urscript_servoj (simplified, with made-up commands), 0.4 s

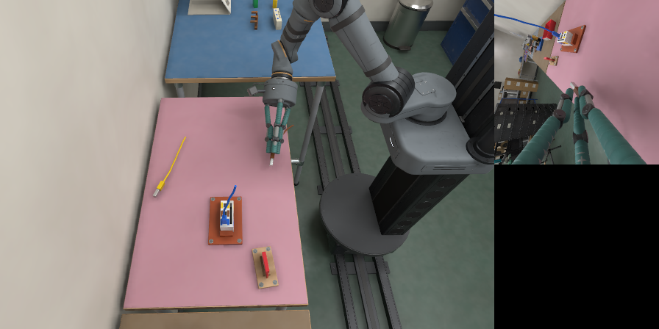R joints -19 55 41 121 31 81 18, 503 108 53, 13 85 -52, 87 -34 -34, 14. Torso joints 694. Base. Camera 594 672 811, -1 -56 -83, -100 2 0
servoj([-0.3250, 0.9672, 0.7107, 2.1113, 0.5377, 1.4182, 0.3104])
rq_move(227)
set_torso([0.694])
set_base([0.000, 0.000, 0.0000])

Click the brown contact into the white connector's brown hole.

servoj([-0.4072, 0.8671, 0.5961, 1.9847, 0.5106, 1.4230, -0.1044])
rq_move(254)
set_base([0.000, 0.000, 0.0004])
